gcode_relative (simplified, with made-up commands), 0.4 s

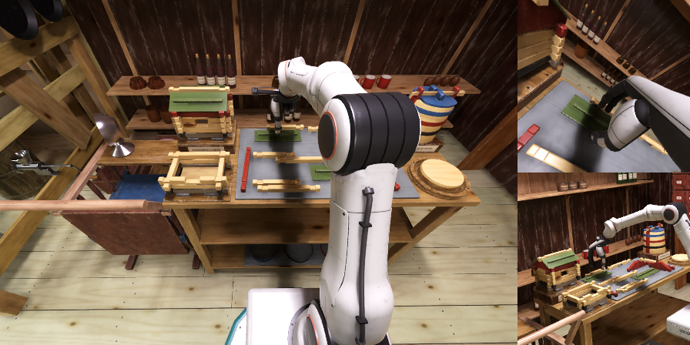R 775 74 100, -2 0 -100, 100 1 -2, 59, tips 21 26 177, 34 106 178, 9 107 178, -14 57 94, -31 56 84. Base. Camera 21 156 634, 67 -1 -74, -1 -100 0

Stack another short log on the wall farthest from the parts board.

G91 G1 X74.7 Y-39.7 Z-13.7 A0.0 B0.0 C0.0 S59.1
